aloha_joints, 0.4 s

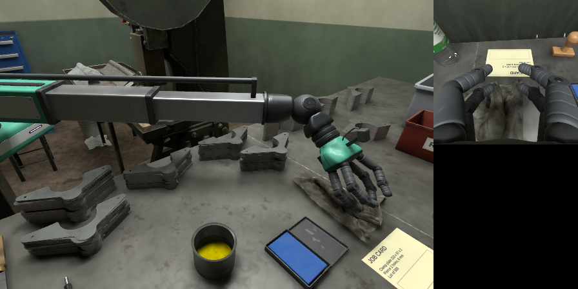R joints -2 254 254 -48 -57 154, 1175 -108 846, 56 -60 -56, -73 -68 0, 39, tips 18 -28 147, 18 28 147, -18 28 146, -18 -28 147. Torso joints 655. Camera 899 -538 1220, -12 85 -52, 99 14 -1
[-0.041, 0.254, 0.254, -0.838, -1.001, 2.692, 0.31, 0.018, -0.028, 0.147, 0.018, 0.028, 0.147, -0.018, 0.028, 0.146, -0.018, -0.028, 0.147, 0.655]

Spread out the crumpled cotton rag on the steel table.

[-0.006, 0.231, 0.231, -0.580, -0.734, 2.296, 0.31, 0.018, -0.028, 0.147, 0.018, 0.028, 0.147, -0.018, 0.028, 0.147, -0.018, -0.028, 0.147, 0.655]
